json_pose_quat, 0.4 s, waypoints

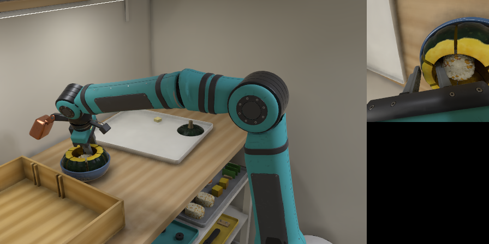R 740 140 65, 24 -32 -92, -53 75 -40, 33. Base. Camera -240 724 668, 63 -66 -42, -72 -69 1
{"arm": {"position": [0.740, 0.140, 0.065], "rotation": [0.066, -0.298, 0.932, -0.195], "gripper": 0.033}, "base": [0.000, 0.000, 0.000]}

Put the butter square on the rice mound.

{"arm": {"position": [0.731, 0.150, 0.118], "rotation": [0.050, -0.297, 0.942, -0.151]}}
